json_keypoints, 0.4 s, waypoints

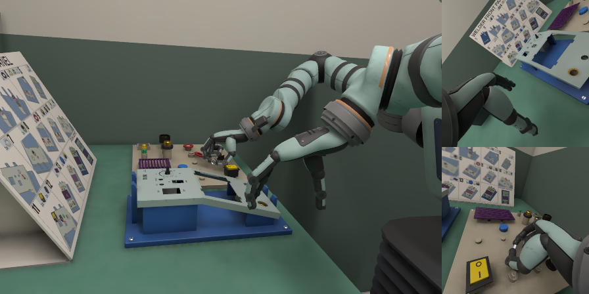R 563 -308 13, 38 39 -84, 83 -54 12, 4, tips 14 27 90, 15 49 92, 5 38 53. L 504 56 97, 4 0 -100, -100 7 -4, 81, tips 13 10 103, 17 -88 105, 3 -88 105. Base. Camera 661 447 294, -15 -94 -29, -99 13 7
{"right": {"points": [517.3, -354.7, 114.0, 552.8, -301.8, 11.6, 572.6, -314.7, 14.5], "thumb": [14.2, 27.0, 90.1], "index": [15.3, 49.0, 91.7], "middle": [5.1, 37.7, 53.0]}, "left": {"points": [499.0, 56.4, 216.7, 453.5, 60.0, 94.8, 553.7, 52.5, 98.7], "thumb": [12.8, 9.6, 103.2], "index": [17.2, -88.1, 104.6], "middle": [3.2, -88.2, 105.0]}, "base": [0.0, 0.0, 0.000]}

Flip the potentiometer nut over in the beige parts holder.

{"right": {"points": [514.4, -365.3, 100.2, 559.2, -295.9, 12.5, 575.3, -309.0, 12.8], "thumb": [15.0, 31.3, 88.2], "index": [16.3, 44.9, 89.2], "middle": [5.1, 36.8, 54.2]}, "left": {"points": [499.4, 57.3, 216.4, 453.8, 60.8, 94.5, 554.1, 53.3, 98.4], "thumb": [12.6, 10.4, 103.1], "index": [17.3, -88.1, 104.6], "middle": [3.3, -88.3, 104.9]}}
